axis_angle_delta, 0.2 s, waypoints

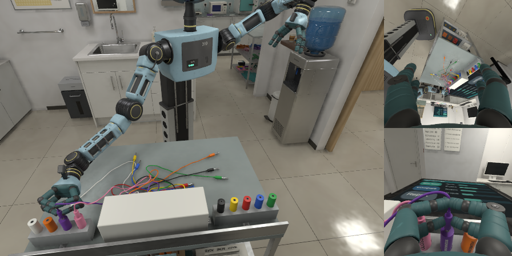R 439 -787 152, 88 -47 -3, -47 -88 8, 0, tips 19 -2 107, 19 7 106, -19 11 107, -19 -11 107. L 450 231 486, -1 -41 -91, 100 -3 0, 112, tips 19 66 131, 19 -66 131, -19 -66 131, -19 66 131. Base. Camera 991 -684 734, -66 49 -57, 60 80 -1

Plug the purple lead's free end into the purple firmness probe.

right position: 0.1 0.1 -1.6; rotation: 0.88 0.46 0.06 0.6; thumb: 0.0 1.4 -1.5; index: 0.0 -2.1 -2.2; middle: 0.0 -2.2 -2.4; ring: 0.0 2.2 -2.4
left position: 0.2 -0.3 0.0; rotation: 0.73 0.46 -0.50 0.3
base: 0.0 0.0 0.0
